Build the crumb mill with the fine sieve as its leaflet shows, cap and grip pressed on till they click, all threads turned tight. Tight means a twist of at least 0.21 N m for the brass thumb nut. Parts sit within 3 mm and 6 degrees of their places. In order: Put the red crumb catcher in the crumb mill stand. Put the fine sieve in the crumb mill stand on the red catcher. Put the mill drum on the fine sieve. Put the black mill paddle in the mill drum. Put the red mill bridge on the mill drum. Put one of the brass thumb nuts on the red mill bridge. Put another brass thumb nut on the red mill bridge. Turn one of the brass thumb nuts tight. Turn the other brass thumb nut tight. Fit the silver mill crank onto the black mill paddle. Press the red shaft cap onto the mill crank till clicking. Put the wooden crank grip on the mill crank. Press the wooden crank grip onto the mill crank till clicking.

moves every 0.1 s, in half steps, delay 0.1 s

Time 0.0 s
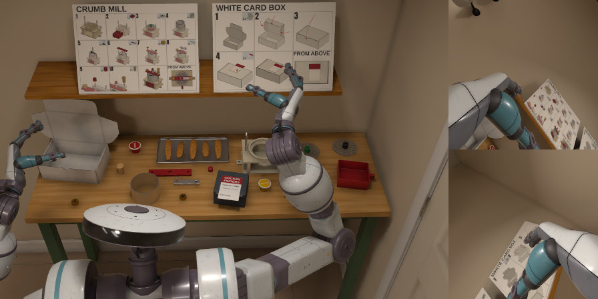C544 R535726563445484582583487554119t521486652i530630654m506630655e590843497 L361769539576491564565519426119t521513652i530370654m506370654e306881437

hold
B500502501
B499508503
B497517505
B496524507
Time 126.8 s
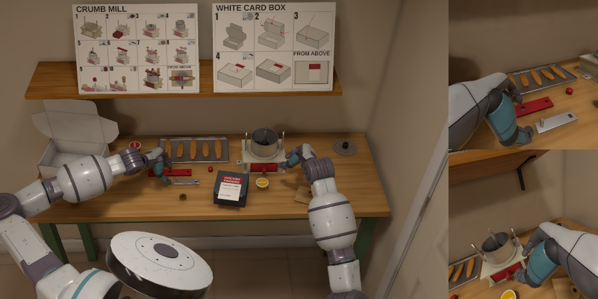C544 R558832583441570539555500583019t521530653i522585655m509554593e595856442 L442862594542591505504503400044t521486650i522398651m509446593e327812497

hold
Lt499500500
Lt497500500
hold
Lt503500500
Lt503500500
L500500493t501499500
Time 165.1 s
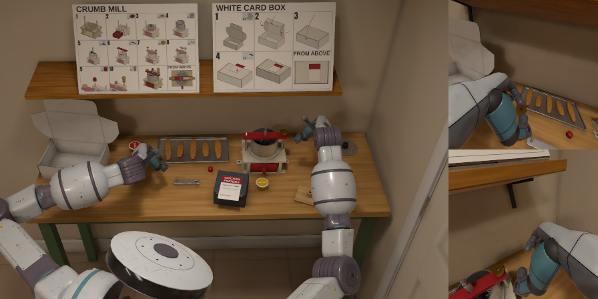C544 R575819607451575545565497576025t524526633i525590635m509554593e586838462 L441836586555575538555503416011t525465633i527423636m509444579e322812492

L598476535500506500500t500497499i500505498e582500571
L598478535502506499500t500496498i500506497e579502563
L597478537502506499500i501507497e584500560
L597478537502506499500t500495498e586496556
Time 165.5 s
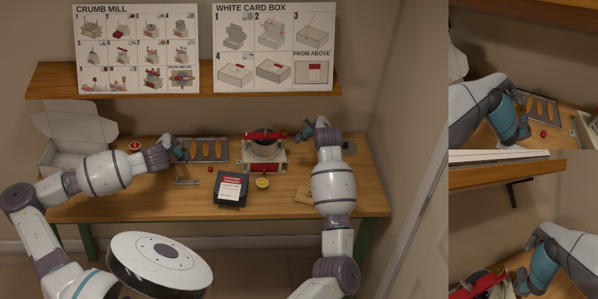C544 R575820607451575545565497576025t524526633i525590635m509554593e586838462 L463831594556575535551502414011t525464633i526423635m509444579e339811507

L598478535502506499500t500494498i501508497e588494552
L598478535500506500500t500492497i501509497e590494548
L598478535500506500500e588492542
L596478536503506500500e590490538
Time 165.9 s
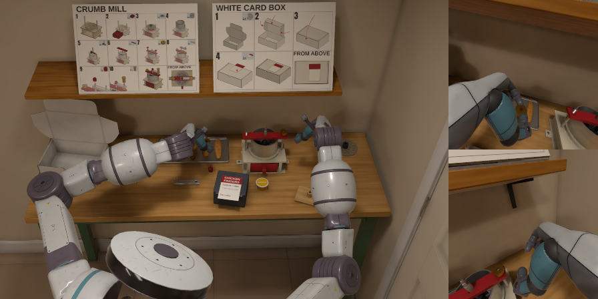C544 R575819607451575545565496576025t524526633i525590635m509554593e586838462 L485827602558575532547502411010t524464633i526423635m509444579e358810519

L596480536503506500500e595492534
L598484535502506499500e590492528
L598486535502506499500e589490523
L589490533502504499500e590490521
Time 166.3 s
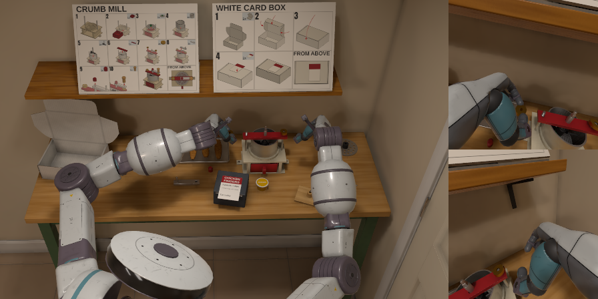C544 R575819607451575545565496576025t524526633i525590635m509554593e586838462 L506823609559575529542502409010t524464633i526423636m509444579e379808526

L571496525502502499500
L546500516502502499500
L520500507
hold
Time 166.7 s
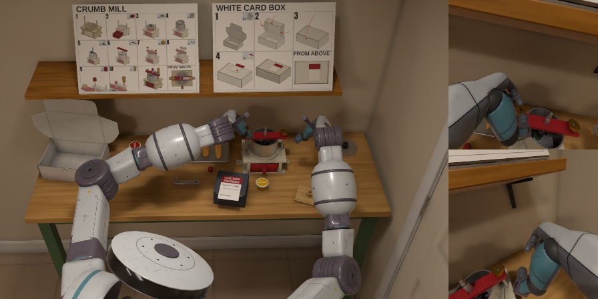C544 R575820607451575545565497576025t524526633i525590635m509554593e586838462 L520822614560575528540502408010t524464633i526423636m509444579e394807529

Lt501495498i501507497
Lt501497499i501505498
hold
hold
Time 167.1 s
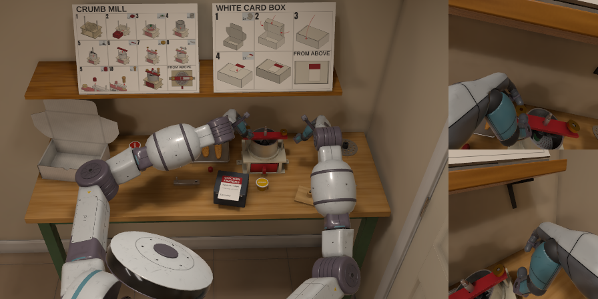C544 R575819607451575545565497576025t524526633i525590635m509554593e586838462 L520822614560575528540503408011t525465633i526423636m509444579e395807529

Lm500501501
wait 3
L498502501
L500506503498500501500
L500510503
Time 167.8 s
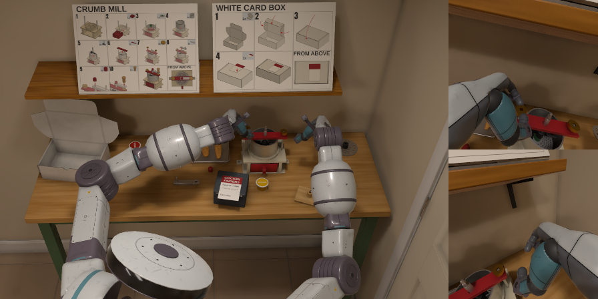C544 R575819607451575545565497576025t524526633i525590635m509554593e586838462 L520822614560575528540503408010t525465634i526423636m509445580e395807529

L498512501498500501500
L498512501
L500510500
L500510500
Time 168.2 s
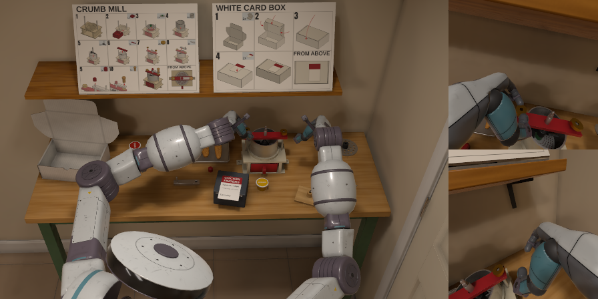C544 R575819607451575545565497576025t524526633i525590635m509554593e586838462 L520825615559576527540502408010t525465634i526423636m509445580e395808530

L500510500
L500510500
L500510500
L500508500
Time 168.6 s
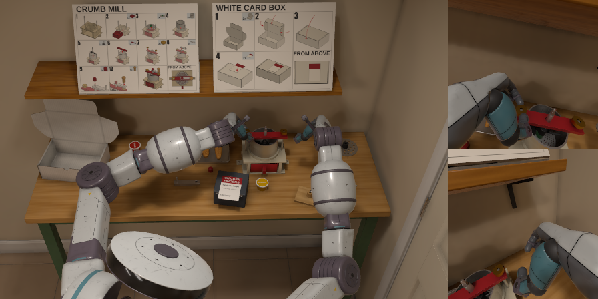C544 R575819607451575545565497576025t524526633i525590635m509554593e586838462 L520827615559576527540502408010t525465634i526423636m509445580e395809529

hold
L500504500t499496498
L500500500t499494498i501507498m500499499
hold
hold
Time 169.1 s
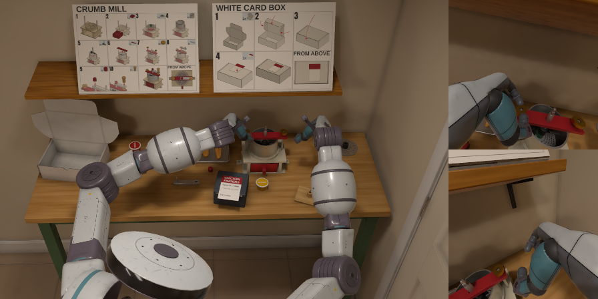C544 R575819607451575545565497576025t524526633i525590635m509554593e586838462 L520827615559576527540502408011t525465633i526424636m509444579e395810529

Li501507497
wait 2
Lt500497498i501504498
Lt500499500i500501500
Lt500501500i500499500
hold
Lt500501500i500499500
Lt500502500i500499500
Lt500505501i500496500
Lt500509500i499490499m500501506
Lt499509500i498489499m500500507
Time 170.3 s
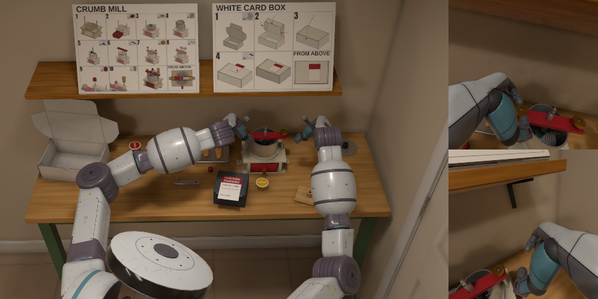C544 R575819607451575545565497576025t524526633i525590635m509554593e586838462 L520828615559576527540502408017t525469634i526420636m509444579e395810529

Lt499504499i499492499m500500507
Lm500500507
Lt500498500m500501506
Lt500498500m500501505
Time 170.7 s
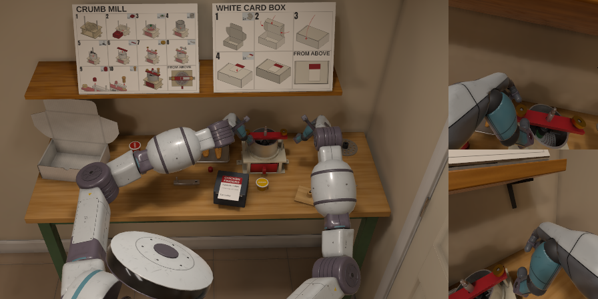C544 R575819607451575545565497576025t524526633i525590635m509554593e586838462 L520828615559576527540502408027t524475633i525410635m509445588e395810529

Lm500501503
hold
Lm500500501
hold
R498500501499498498500 L498498501500502503500
R494500502499492496500 L496496498499506508500
R490498503497484490500 L492496496498508514500
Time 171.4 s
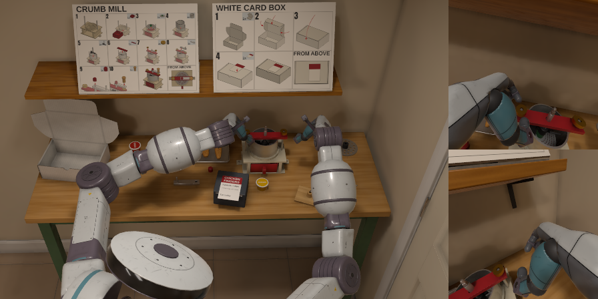C544 R575819607451575544564497576025t524526633i525590635m509554593e586838462 L520827615559576527539502408025t524473633i525410635m509446593e395810529

R485498503497476485500 L490496497495512521500
R479496505495472484500 L492496499493516528500
R478498507496470481500 L497496500493518530500
R478498507495468479500 L503498500494518532500i500501500
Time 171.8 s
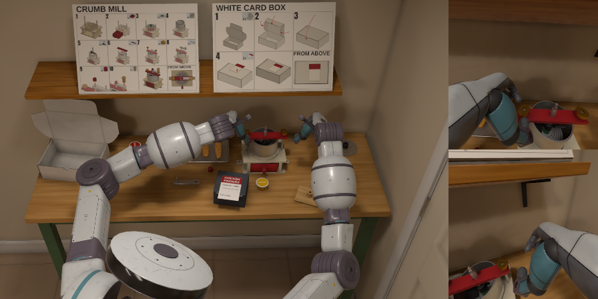C544 R572819608453581535551493586025t524526633i525590635m509554593e585833465 L517827614549585520530504405025t524473633i525410635m509446593e396805530

R478498507495468479500 L508502501494518532500
R478496507495470479500 L511502502495516526500e538468501
R476496508493470480500 L511502502495512521500
R474492509494470482500 L508498501498508514500
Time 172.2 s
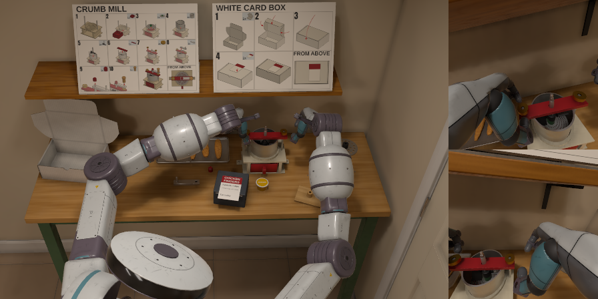C544 R567819609460589521527490596025t524526633i525590635m509554593e581826470 L518828614531595510516505401025t524473633i525411635m509446593e404798530

R474492512493470480500
R473492517493474480500
R475494521494480485500 L498500501
R481502519496486491500
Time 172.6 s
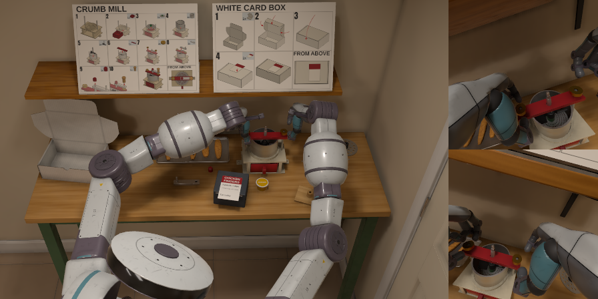C544 R562818611470595508504493600025t524526633i525590635m509554593e574815477 L519827614525596508512505401025t524473633i525411635m509446593e407796530

R488518511
R495524504499500498500
R500516500
hold
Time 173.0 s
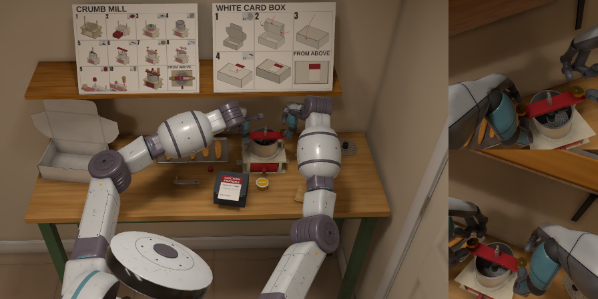C544 R559821613474597504498496600025t524526633i525590635m509554593e569812481 L519827614525596508513505401025t524473633i525411635m509446593e407796530

hold
hold
hold
hold
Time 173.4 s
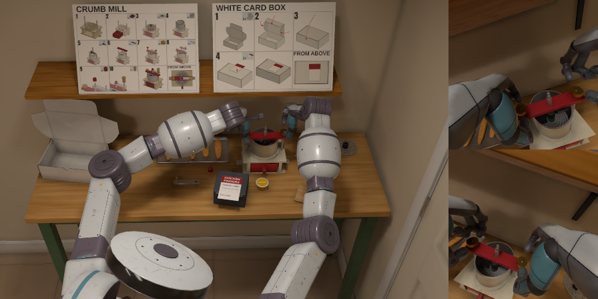C544 R559822613474597504498496600025t524526633i525590635m509554593e569813480 L519827614525596508513505401025t524473633i525411635m509446593e407796530

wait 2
R497510500t500502500i500498499 Lt500498500i500502500
R497520500t500501500i500499499 Li500501500
R498526501t500503500i500496499m500500499 L501502502t500496499i500504499m500500498
R497522502i500498500m499500500 Lt500498500i500501500m500500501
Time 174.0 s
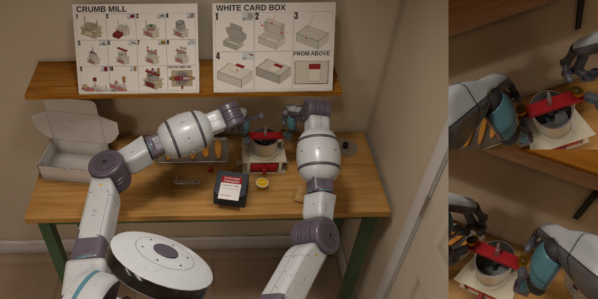C544 R558824613474597504498496600024t524527633i525589635m509554593e569814480 L519827614526596508513505401023t524472633i525412635m509446593e407796530

R496514501i500498500 Lt500498499i500503499m500500499
Rt500500501m500500501 Lt500501500i500500501m500500501
Rt500501500i500499500 Lt500500499i500502500
Rt500504499i500496499m501500497 Lt500501501i500499501
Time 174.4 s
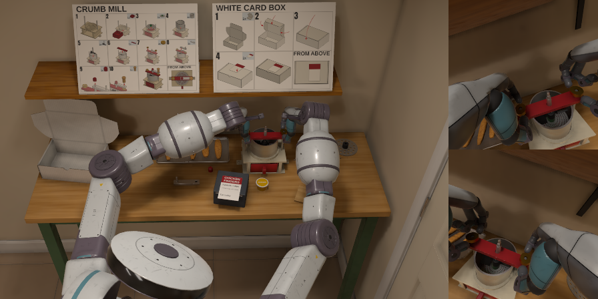C544 R558827614474597504498496600021t524529633i525587635m508554593e569816480 L519828614525596508513505401019t524470633i525414634m509445592e407796530

R499500498t500501500i500500501m500499500 L497500500
R484500495t500499500m500500501 L484500495
R468502491 L470500487
R471500481i500501500e516518488 L472500479
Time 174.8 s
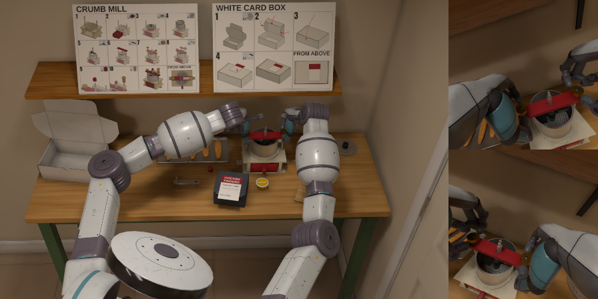C544 R557827613474597504498496600018t524531633i525586635m509554592e570817480 L518828613525596508513505401021t524470634i525414635m509446593e406797530

R485500476 L487500475
R511500484 L509500488498500501500
R527502500 L527502503
R535500507 L536502508
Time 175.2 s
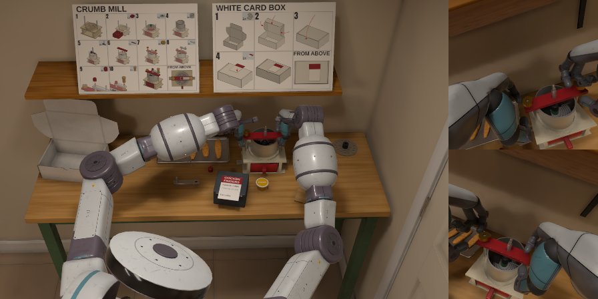C544 R553827609475597504498495600020t524530633i525586635m509554593e573821477 L514827609526596508513505401021t524471634i525414635m509446593e401797530

R540502503 L539502506
R544500495 L543500498e537492500
R542500496501500502500i500497499 L540500498i501503499
R525498527i500496499 L523498525
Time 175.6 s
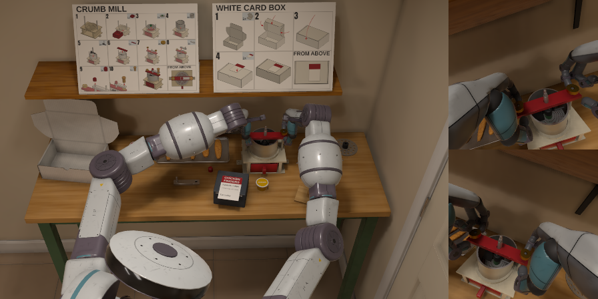C544 R560827610475597503498496600022t524530633i525590636m509554593e573818477 L521828611525596507513504401022t524471634i525411636m509446593e409796530

R502498556 L499500556
R476500545 L478504544
R465504513i500501500 L467504512
R466500495 L467498492i499499500
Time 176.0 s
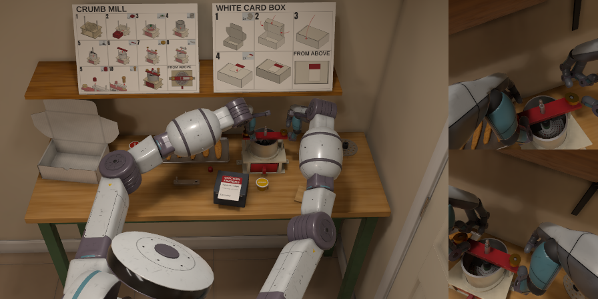C544 R562827617473596503498496600021t524529633i525586635m509555593e565810483 L523828618525597507513504401021t525471634i526414635m509445593e415796530

R463500497t503501501 L462498493t497498499e458498501
R458502507t504501500 L457502502e460496500
R455502506t504502500 L458502504t497497498
R470504480t504503499 L475502476t497497498
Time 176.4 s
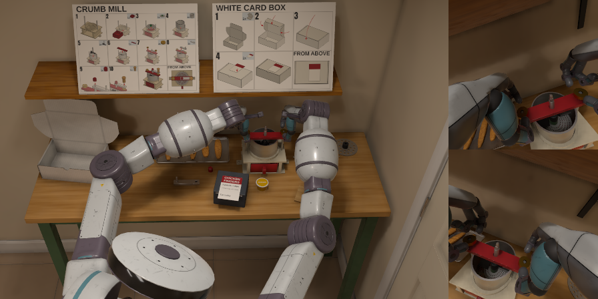C544 R557826616474596504498495600023t522527634i525587635m509555593e566814482 L517828616525597508512505401023t526472634i525413635m509445593e407797530

R496504448t501502499e555546464 L496502448
R521500455t499500500 L521498457t500500501
R533498483 L533494488t501501501
R534500505 L535500507
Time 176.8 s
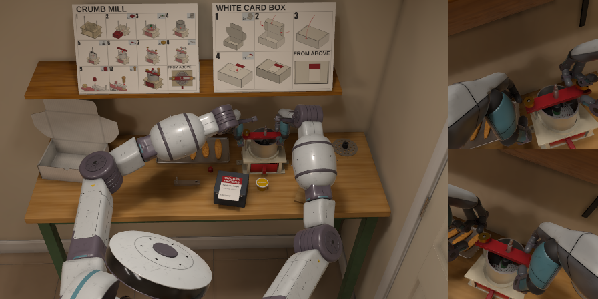C544 R553827610475597505498495600020t526530633i525587635m509555593e573821477 L514828610525596508513505401020t523470633i525413635m509445593e401797530

R539502506i500497499 L538504507i501503499e541492502
R542500496i500496499 L542502499i501504500e534492499
R541500495 L540498498
R523498525i500495499 L523498525
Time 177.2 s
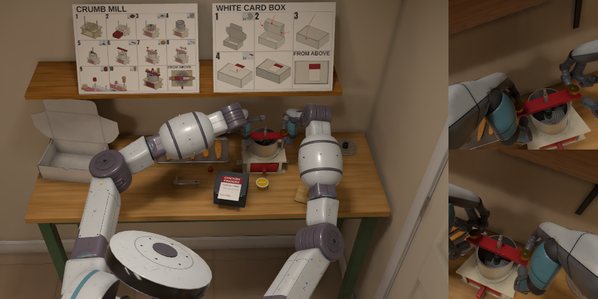C544 R560827611474597504497495600022t524530634i525589636m509555593e573819477 L521828611525596507513504401022t524471633i525411635m509445593e409796530

R502498556i500498500 L499502556
R476500545i500501500 L478506544i499499500
R466502515 L467504512
R468500497 L467498492
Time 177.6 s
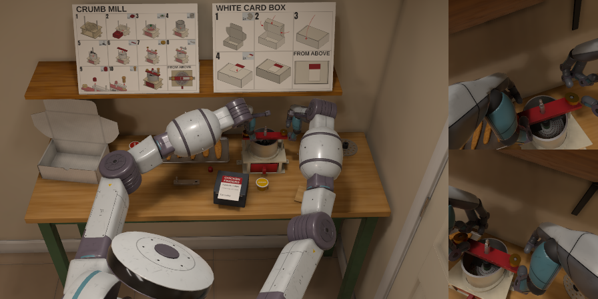C544 R562827617473596503498496600020t524530634i525585635m509555593e565810482 L523828618525597507513504401020t524470633i526415635m509445593e415797530

R460500497 L462498493e458498501
R455502506t504501499 L457502502t497498499e460496500
R455502506 L455502503
R470504480t504503498 L473502477t497497498
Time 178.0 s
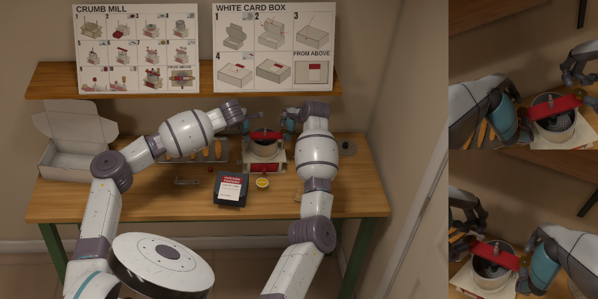C544 R557827616474596504498495600022t522528634i525586635m509555593e566814482 L517828616525597508512505401022t526472634i525414635m509445593e407797530

R495504449 L496502451
R522500456t499500500 L521500457t501500500
R535498484e519496489 L534496485
R534500502 L536500506
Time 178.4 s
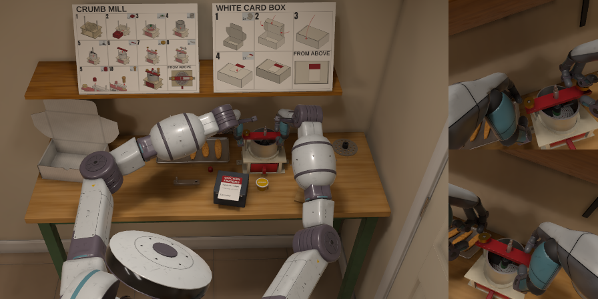C544 R553827610475597505498495600020t526531632i525587635m509555593e572821477 L514828610525596508513505401020t523469633i525414635m509445593e401798530

R538504504 L538504507
R542502496i500497499 L542502499e534492499
R539500496i500496499 L539500499i501503499
R523498525 L521498525i501504499
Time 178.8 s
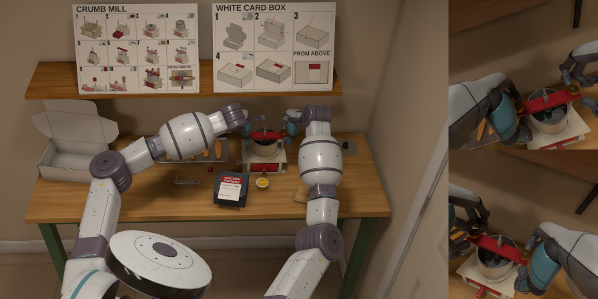C544 R560827611474597504497495600021t524530633i525589635m509555593e573818477 L521828612525596507513504401021t524470633i525411636m509445593e409797530

R502498556i500498500 L499500556i500501500
R476500545i500500501 L479504543
R468502514 L468506511i500499500
R469500495i500501500 L467498492i500499500
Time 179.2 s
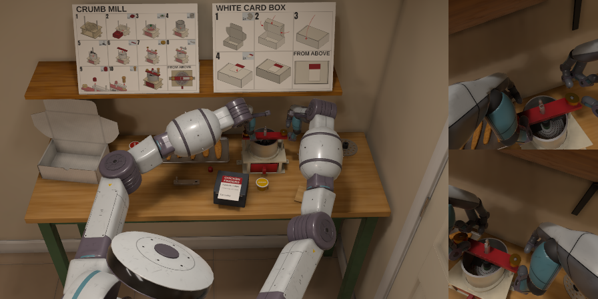C544 R562827617473596503498496600020t524530633i525586635m509555593e565810482 L523828618525597507513504401020t525470633i525414635m509445593e415797530

R460500497t503500501 L462498493t497500500e458498501
R454502505t504500501 L456500501t496499499e457496499
R455502506 L455502503t496499499
R468504481t505502499 L473504477t496498499
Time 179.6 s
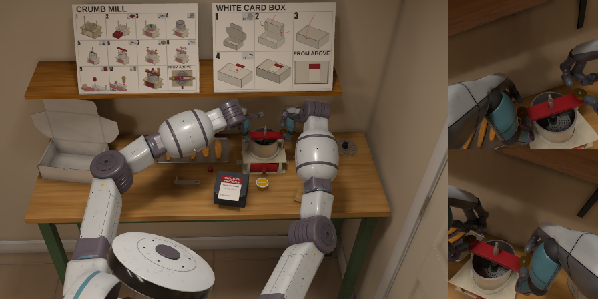C544 R557827616474596504498495600022t522528634i525586635m509555593e566814482 L517828616525597508512505401022t526472634i525414635m509445593e407797530

R493504450t502501499 L496504451
R520502456t499500500 L521498457t501500500
R535498484 L532494486
R535500504 L536500506e538490502
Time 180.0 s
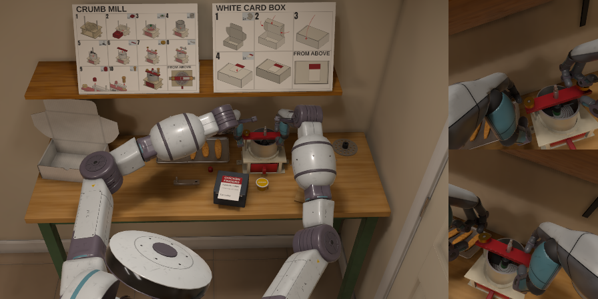C544 R553827610475597505498495600020t526530633i525587635m509555593e572821477 L514828610525596508513505401020t522470633i525413635m509445593e401798530

R538504504 L538504507
R542502496i500497499 L542502499i500503499
R541498495i500496500 L539500499
R523498525i500496499 L523500525i500504499
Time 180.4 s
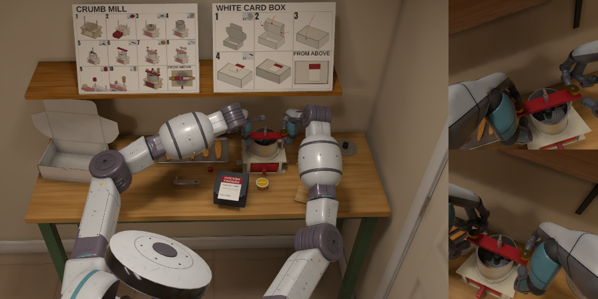C544 R560827611474597504497495600022t524530634i525589635m509555593e573819477 L521828612525596507513504401022t524470633i525411636m509445593e409796530

R502498556 L499500556i500501500
R476502545i500501500 L479504543
R466502515 L466504511i500499500e471498501
R468500497e508516494 L466500491e458498501
